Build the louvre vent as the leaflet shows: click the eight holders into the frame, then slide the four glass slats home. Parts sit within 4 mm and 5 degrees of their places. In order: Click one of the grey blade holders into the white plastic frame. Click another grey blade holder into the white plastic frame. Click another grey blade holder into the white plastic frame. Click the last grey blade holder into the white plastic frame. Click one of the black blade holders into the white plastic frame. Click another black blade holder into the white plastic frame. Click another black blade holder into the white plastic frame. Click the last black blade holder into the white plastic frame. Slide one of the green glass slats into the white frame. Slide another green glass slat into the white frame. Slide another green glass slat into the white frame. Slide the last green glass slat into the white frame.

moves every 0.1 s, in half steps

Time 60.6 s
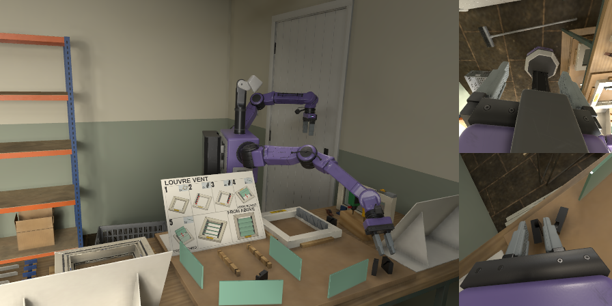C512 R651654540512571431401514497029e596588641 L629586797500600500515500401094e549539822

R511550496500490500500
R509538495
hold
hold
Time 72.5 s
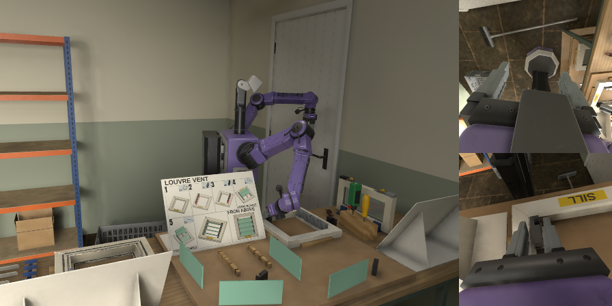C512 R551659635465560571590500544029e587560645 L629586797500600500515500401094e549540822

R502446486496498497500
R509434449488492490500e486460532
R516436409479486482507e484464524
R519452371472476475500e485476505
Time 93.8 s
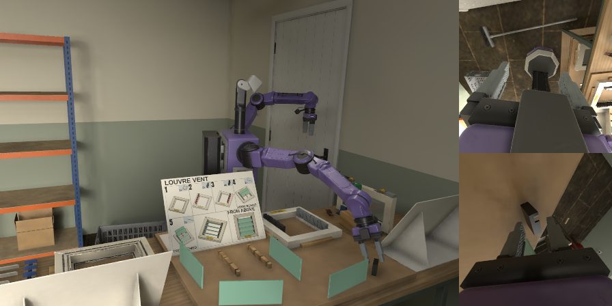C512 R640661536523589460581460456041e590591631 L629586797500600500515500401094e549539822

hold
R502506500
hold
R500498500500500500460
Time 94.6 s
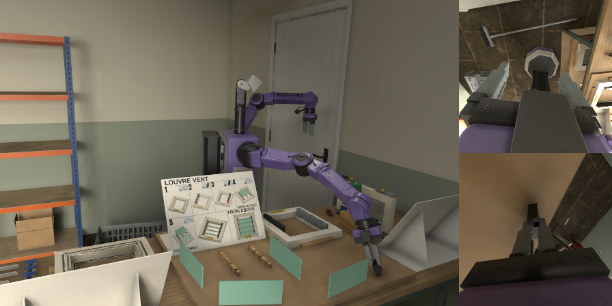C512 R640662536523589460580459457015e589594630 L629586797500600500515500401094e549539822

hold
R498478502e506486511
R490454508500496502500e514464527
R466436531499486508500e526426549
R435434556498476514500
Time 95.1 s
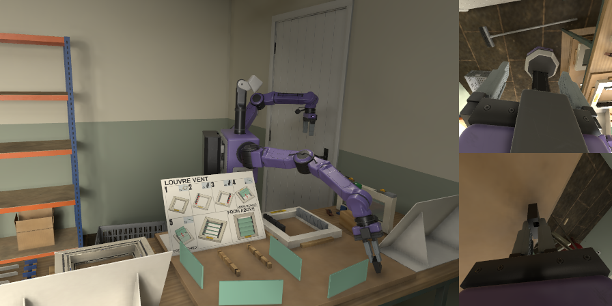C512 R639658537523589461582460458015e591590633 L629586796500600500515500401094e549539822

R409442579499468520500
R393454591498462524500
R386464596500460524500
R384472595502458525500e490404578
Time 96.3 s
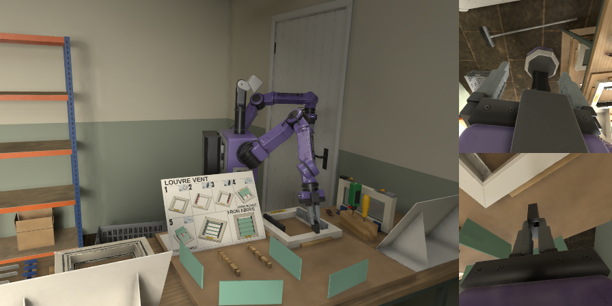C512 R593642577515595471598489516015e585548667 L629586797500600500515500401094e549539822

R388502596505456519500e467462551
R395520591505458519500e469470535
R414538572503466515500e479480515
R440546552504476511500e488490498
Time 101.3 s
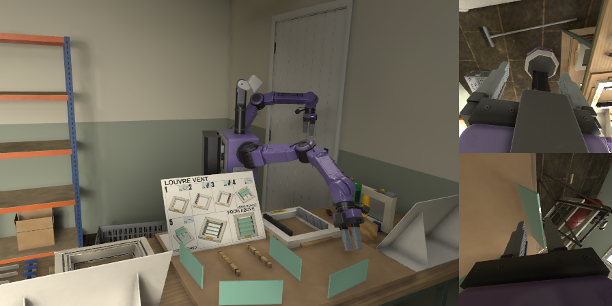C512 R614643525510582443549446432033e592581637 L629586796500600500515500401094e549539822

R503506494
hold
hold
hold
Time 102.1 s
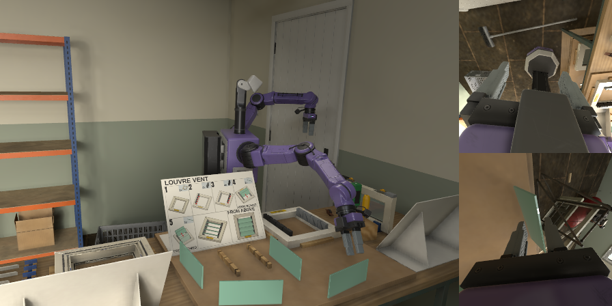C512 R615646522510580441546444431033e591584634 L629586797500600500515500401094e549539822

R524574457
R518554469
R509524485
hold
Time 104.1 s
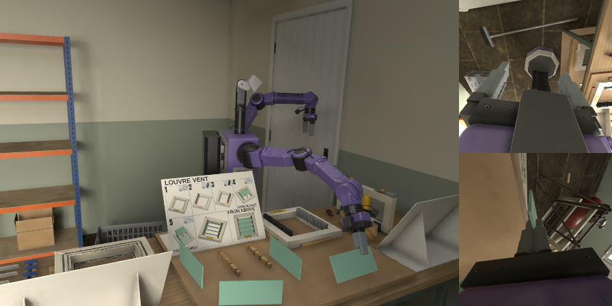C512 R619642516510581442546444431004e587586628 L629586797500600500515500401094e549539822

R498424500
R498458498
hold
hold
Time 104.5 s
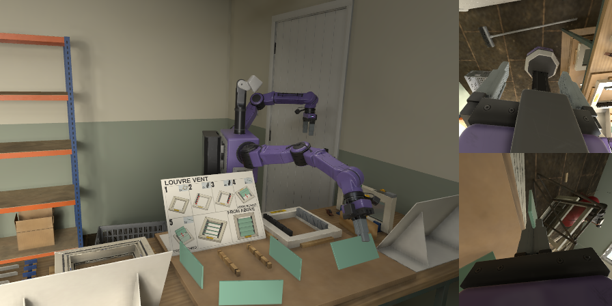C512 R618631516510581442546444431004e586582628 L629586797500600500515500401094e549539822

hold
R500496502
B499500501
B491500509
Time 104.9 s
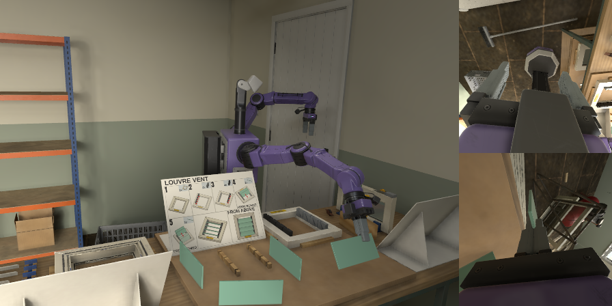C512 R619630517510581442546444431004e586582628 L628587797500600500515500401094e549539822

B477500522
R501494504 L493498505 B461499535
R491490505 B449499541
B442498547
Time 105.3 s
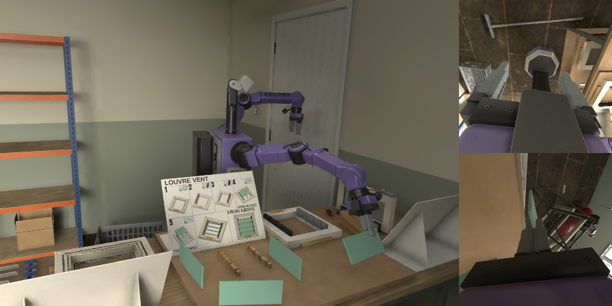C512 R628630529517581443554444437004e583582634 L605587808500600500526500404094e527539824

B443499547
B452499542
B466500529
B482501516
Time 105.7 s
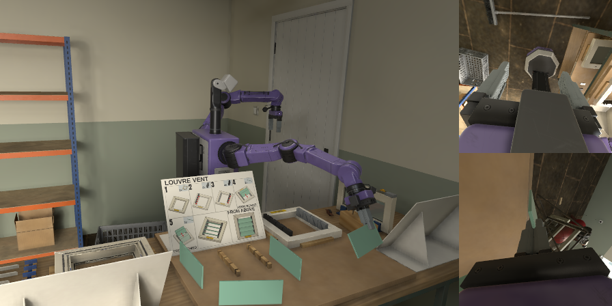C512 R632630539524581446561444443004e576582640 L577586814501600500537500407094e496539821

R504502501 L512506502 B491501502
B488501501
B477501505
B464501506
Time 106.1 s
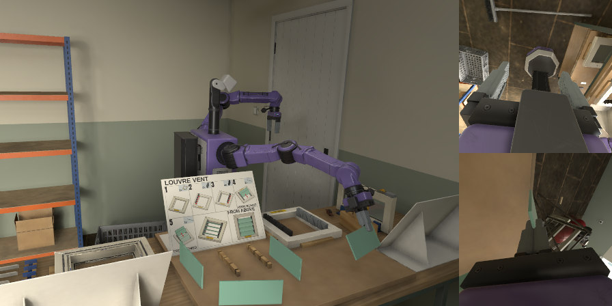C512 R629631538523581446562445444004e571582639 L573587812499600500538500407094e490539819

B453501506
B444501507
B437500510
B432500511
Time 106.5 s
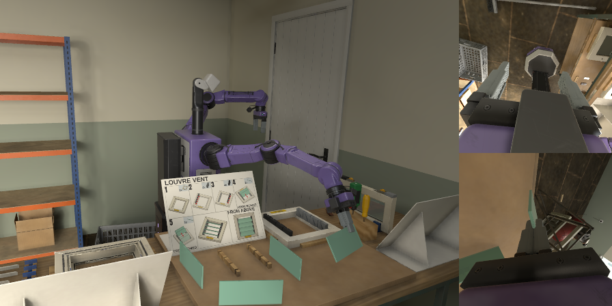C512 R612630533524581446562444445004e553582632 L552586806500600500539500408094e469539811

B429500511
B427500510
B427500511
B430500511
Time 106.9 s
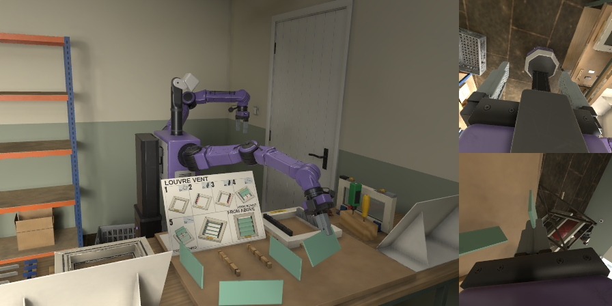C512 R588630524526581447563444447004e528582624 L519586796500600500542500409094e440539800

B435500510
B441500509
R504500503 B449500507
B459500506
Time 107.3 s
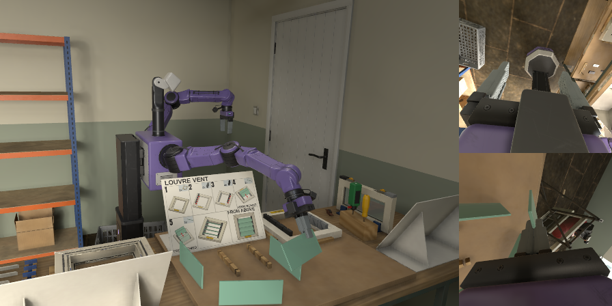C512 R571630518527581448565444448004e508582616 L497586789500600500544500410094e416539790

B470500505
B481500503
hold
hold
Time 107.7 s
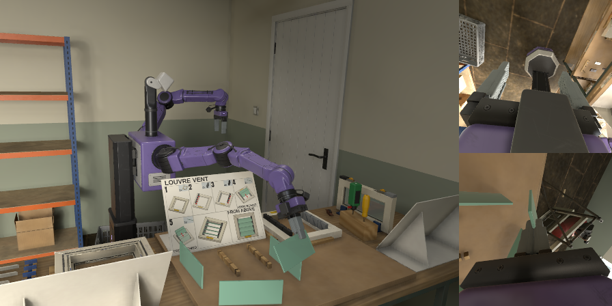C512 R566630517528581448565444449004e501582613 L490586787500600500544500410094e406539787

hold
hold
hold
hold
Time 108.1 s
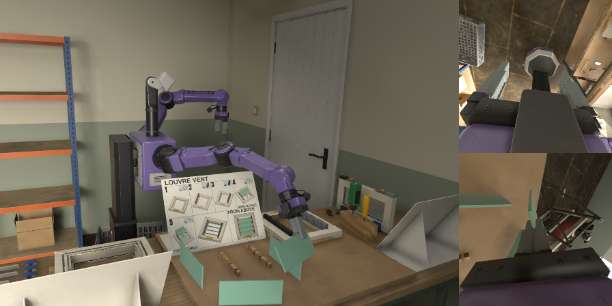C512 R567630517528581448565444449004e501582613 L490586787500600500544500410094e407539787

hold
hold
R501472506497496504500
R500446512495490507500
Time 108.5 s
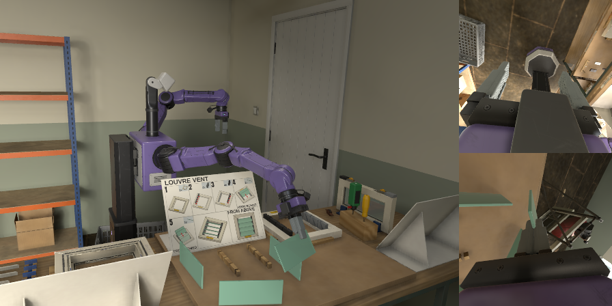C512 R567629517527581448566445449004e501581613 L491587787500600500544500410094e407539787

R500432533488470520500
R500436555480452533500
R503452574476436544500
R506466582473428552500
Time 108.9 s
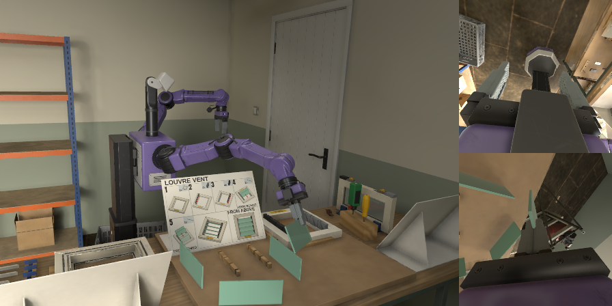C512 R567620525527580447584453473004e502575620 L490586787500600500544500410094e407539787

R505480584472426554500e510472581
R506490582472426554500e508480581
R504496582472426554500e507484578
R504498582472426554500e503486576
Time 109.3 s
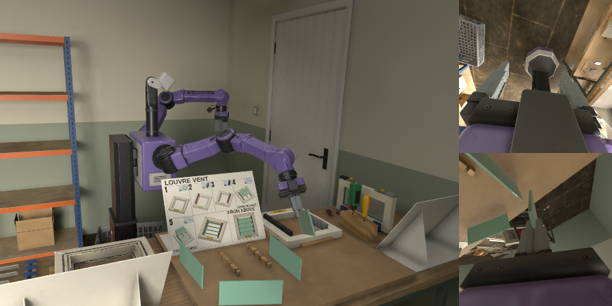C512 R569619537526580446597479515004e503571632 L491586787500600500544500410094e407539787

R504498582474426554500
R505498584474428554500
R506500582474428554500
R506500582474428554500
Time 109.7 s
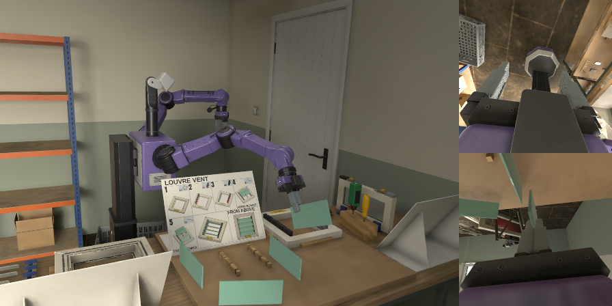C512 R570619550524580445585510552004e502568643 L491587787500600500544500410094e407539787

R504500582474426554500
R504498582474426554500e487490563
R504498582476426555500e485492560
R504498582476428555500
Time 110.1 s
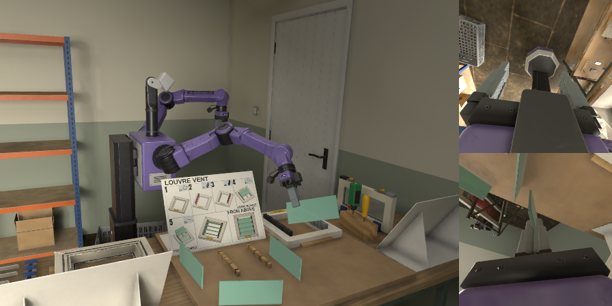C512 R570619561523580444556536574004e500566653 L491587787500600500544500410094e407539787

R506498582476428555500
R506498582476428555500
R506498582476428555500
R504498582476428555500
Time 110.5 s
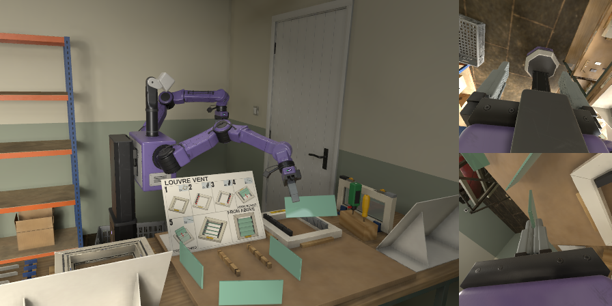C512 R571619574521579443511556582004e498565661 L491587787500600500544500410094e407539787

R504498582476428555500e480494545
R506498582478428555500e480494543
R506498580478428555500e481496539
R506500582478428557500e479494537
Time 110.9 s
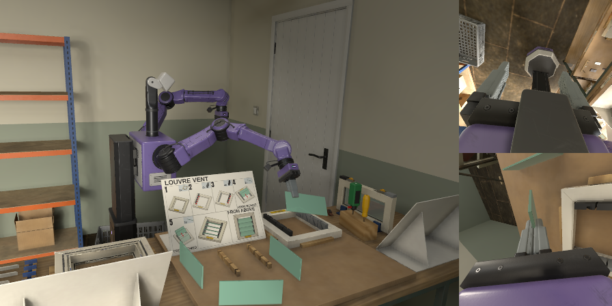C512 R573619588520579442457560567004e495563668 L491587787500600500544500410094e407539787

R506500580478428557500e478494533
R506500582480428557500e478492531
R506498582480428555500e479492529
R506498582480428555500e479492527
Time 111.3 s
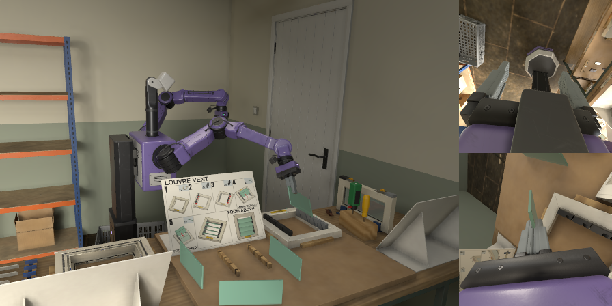C512 R574619599518578441423549541004e491562672 L491587787500600500544500410094e407539787

R506498582480428557500e480492523
R506498582480428557500e482494521
R506498580482428558500e485494518
R506500580482428558500
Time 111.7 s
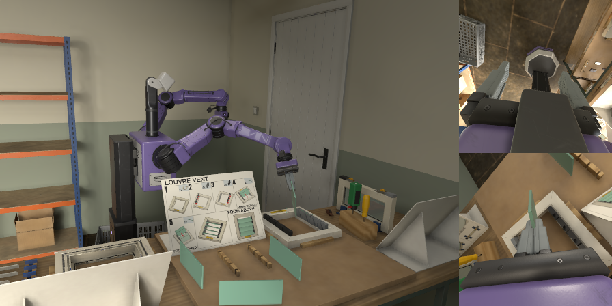C512 R575619613517578439402520497004e489561676 L491587787500600500544500410094e407539787

R504500582482428558500
R504500582482428558500
R506498582484428558500
R506498582483430560500
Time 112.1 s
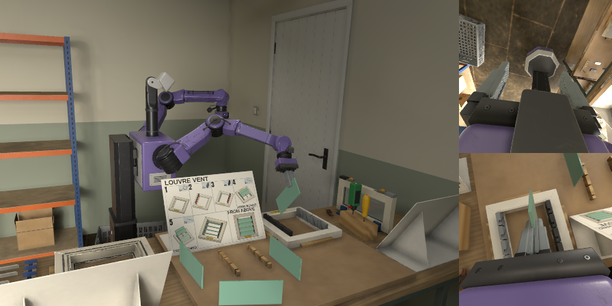C512 R576619625516577438409487460004e487561678 L491587787500600500544500410094e407539787

R506498580483430560500
R506500580483430560500e499504506
R506506580483428560500e501508506
R506512582483428560500e505512507
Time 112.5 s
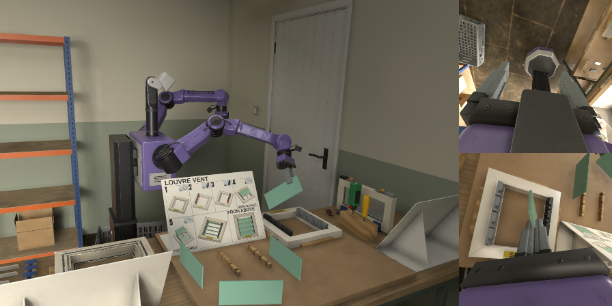C512 R577619636515577438435460436004e486561678 L491586787500600500544500410094e407539787

R506526582483430560500e507520505
R506540582485430560500e513526504
R504554580485430560500
R504564580485430560500
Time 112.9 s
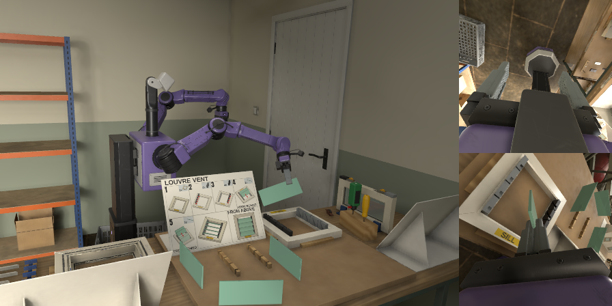C512 R578626650514576436485438423004e488564679 L491587787500600500544500410094e407539787

R505580578485432560500
R505590574486438556500e534558494
R502590557490452545500
R502580537495468530500
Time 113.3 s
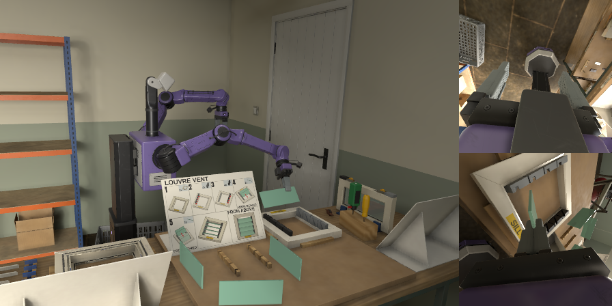C512 R579639661512575435527435429004e493573679 L491587787500600500544500410094e407539787

R501554518
R499528508499492506500
hold
R498500502
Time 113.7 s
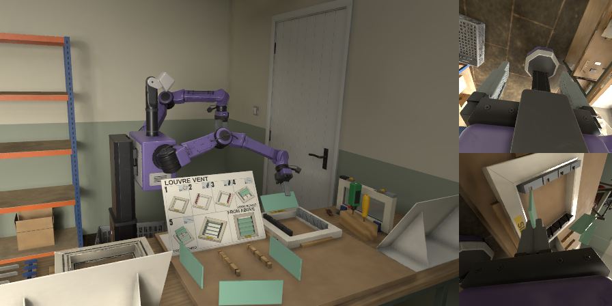C512 R579644662513576436534436431004e494576679 L491587787500600500544500410094e407539787

hold
hold
R502502498500498498500
R503506496503494494500
R503508494e497484495
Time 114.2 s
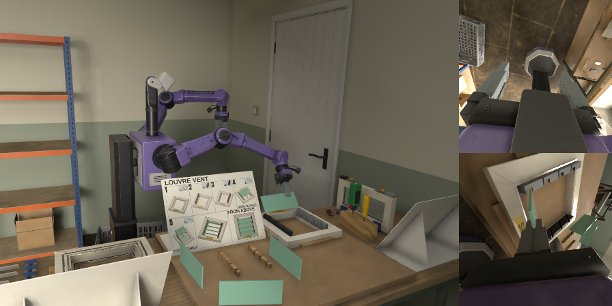C512 R579645662513576436534436431004e494576679 L491587787500600500544500410094e407539787

R501508494e500486490
R497506493
R495504493
R497504493
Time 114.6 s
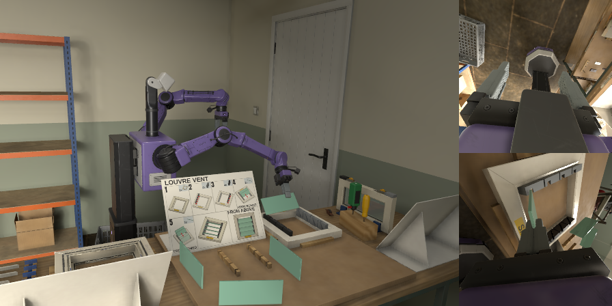C512 R579646661516576437534436431004e494574678 L491587787500600500544500410094e407539787

R499506492
R506516487497504504500
R514526480
R519536475497506506500
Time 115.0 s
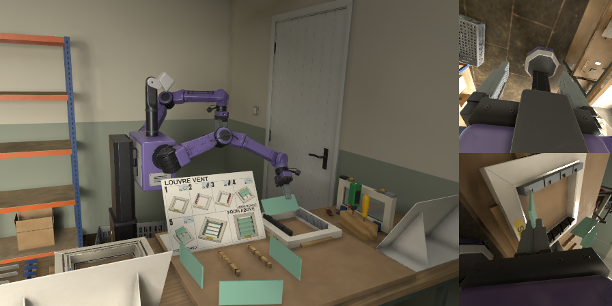C512 R580648660516576437534436431004e495576677 L490586787500600500544500410094e407539787

R519540471497504504500
R514534476
R509524483
R506512491
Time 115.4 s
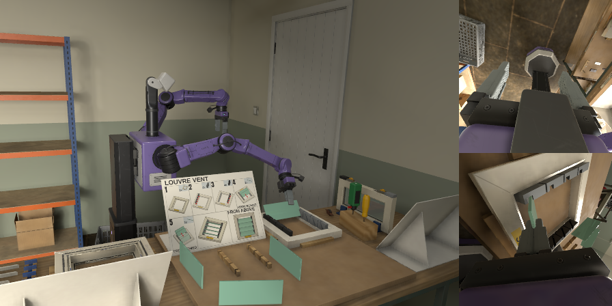C512 R582654656513576436534436431004e499582674 L491587787500600500544500410094e407539787

hold
hold
hold
hold
R500500498500500500517
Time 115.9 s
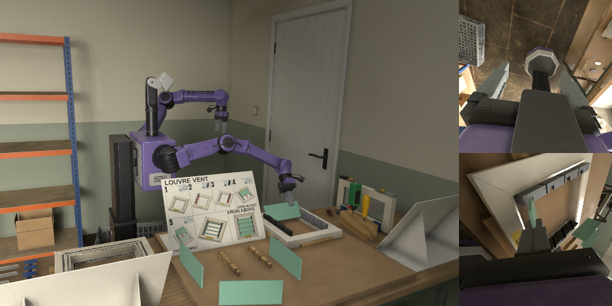C512 R583654656513576436534436431004e499583674 L490587787500600500544500410094e407539787

hold
hold
hold
R494488509
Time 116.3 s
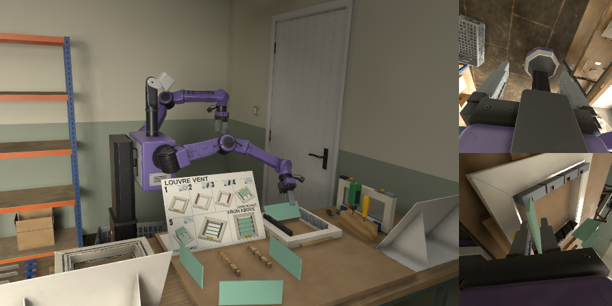C512 R583655655513575436534436431021e499583674 L491587787500600500544500410094e407539787

R488466522
R480438523501504496500
R473408503504512490500
R466404464508524479510
